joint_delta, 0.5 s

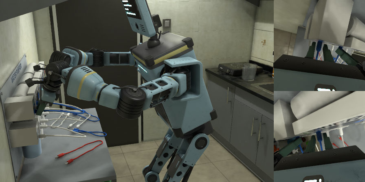R joints 117 -8 -79 50 72 -70 65, 655 129 1100, 47 30 -83, 0 -94 -34, 26. L joints 108 41 -68 81 82 -77 43, 658 232 1102, 44 -31 -84, 1 -94 34, 26. Torso joints 447. Base. Camera 527 1377 1532, -23 -92 -31, -97 25 -1

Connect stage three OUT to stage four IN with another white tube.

R504507501520501488511500 L502510504516503493506500 B500500500
